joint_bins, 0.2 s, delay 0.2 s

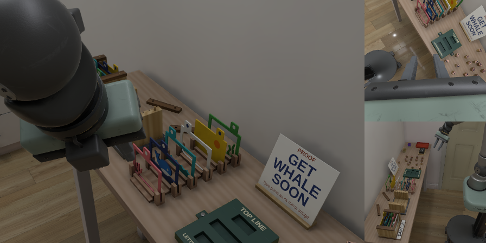R joints 49 0 6 121 36 61 54, 396 -172 312, 39 34 -86, 86 -46 21, 33. Torso joints 524. Camera 253 -512 612, 49 66 -57, 82 -58 2

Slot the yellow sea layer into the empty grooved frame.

108 142 140 115 93 121 113 77 128
